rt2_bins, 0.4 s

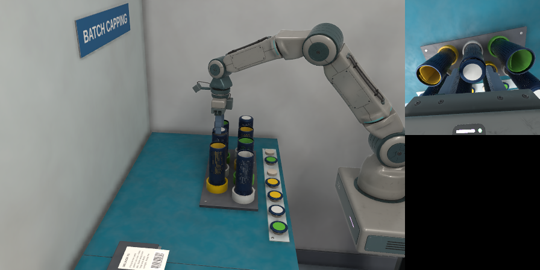R 604 -153 210, -1 1 -100, -6 -100 -1, 53. Base. Camera 500 1059 756, 12 -89 -43, -99 -14 0

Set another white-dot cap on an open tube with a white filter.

0 128 128 124 127 128 128 97 128 128 128
